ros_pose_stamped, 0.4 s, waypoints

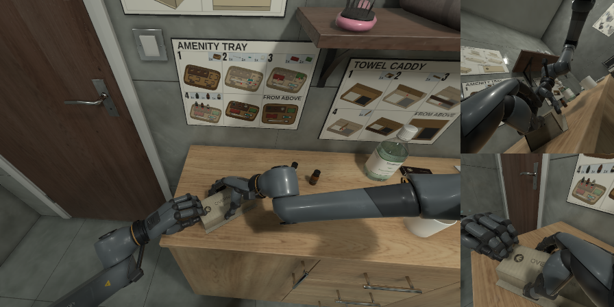R 454 68 835, -31 42 -85, 79 61 1, 71, tips 17 7 124, 28 94 125, 6 94 124, -17 94 121. L 400 128 852, 45 -74 -50, -30 40 -86, 15, tips 17 -35 123, 26 -70 125, 6 -62 124, -15 -71 121. Base. Camera 131 8 1386, 70 7 -71, 10 -100 0
right_pose: {position: {x: 0.4541, y: 0.0683, z: 0.8354}, orientation: {x: -0.424, y: -0.863, z: -0.124, w: 0.243}}
right_gripper: {position: 0.0709}
right_thumb: {thumb_x: 0.0171, thumb_y: 0.0067, thumb_z: 0.1236}
right_index: {index_x: 0.0279, index_y: 0.0940, index_z: 0.1248}
right_middle: {middle_x: 0.0056, middle_y: 0.0943, middle_z: 0.1244}
right_ring: {ring_x: -0.0168, ring_y: 0.0941, ring_z: 0.1213}
left_pose: {position: {x: 0.4004, y: 0.1278, z: 0.8521}, orientation: {x: -0.256, y: 0.829, z: -0.482, w: 0.124}}
left_gripper: {position: 0.0150}
left_thumb: {thumb_x: 0.0166, thumb_y: -0.0346, thumb_z: 0.1234}
left_index: {index_x: 0.0256, index_y: -0.0702, index_z: 0.1251}
left_middle: {middle_x: 0.0056, middle_y: -0.0621, middle_z: 0.1242}
left_ring: {ring_x: -0.0147, ring_y: -0.0705, ring_z: 0.1211}
base: {forward: 0.0000, left: 0.0000, turn_left: 0.000}

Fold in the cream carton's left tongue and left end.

right_pose: {position: {x: 0.4521, y: 0.0697, z: 0.8332}, orientation: {x: -0.425, y: -0.863, z: -0.123, w: 0.244}}
right_gripper: {position: 0.0762}
right_thumb: {thumb_x: 0.0167, thumb_y: 0.0036, thumb_z: 0.1235}
right_index: {index_x: 0.0280, index_y: 0.0972, index_z: 0.1245}
right_middle: {middle_x: 0.0056, middle_y: 0.0976, middle_z: 0.1243}
right_ring: {ring_x: -0.0169, ring_y: 0.0972, ring_z: 0.1213}
left_pose: {position: {x: 0.3826, y: 0.1631, z: 0.8891}, orientation: {x: -0.256, y: 0.828, z: -0.483, w: 0.125}}
left_gripper: {position: 0.0664}
left_thumb: {thumb_x: 0.0167, thumb_y: -0.0028, thumb_z: 0.1235}
left_index: {index_x: 0.0278, index_y: -0.0889, index_z: 0.1250}
left_middle: {middle_x: 0.0056, middle_y: -0.0895, middle_z: 0.1247}
left_ring: {ring_x: -0.0159, ring_y: -0.0878, ring_z: 0.1211}
base: {forward: 0.0001, left: 0.0000, turn_left: 0.000}
